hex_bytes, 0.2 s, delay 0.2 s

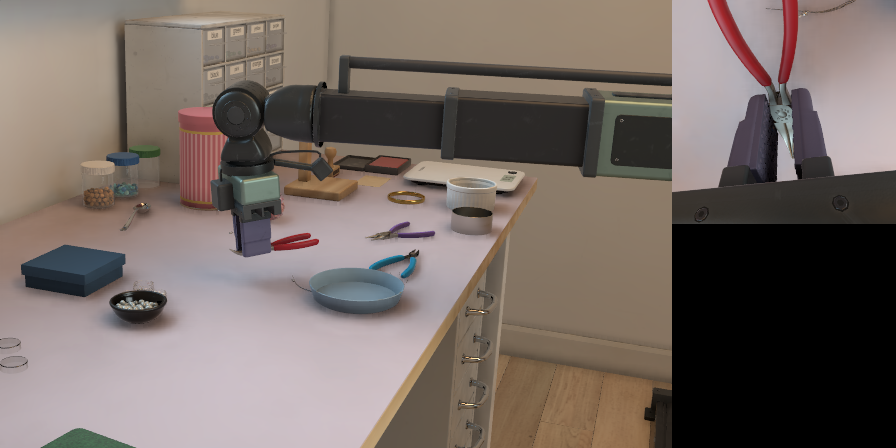R -97 380 1202, 8 100 4, 43 0 -90, 14. Camera 433, 1 28 96, 100 -4 0

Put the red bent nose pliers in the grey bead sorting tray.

98DA088267F68D07FDFF3
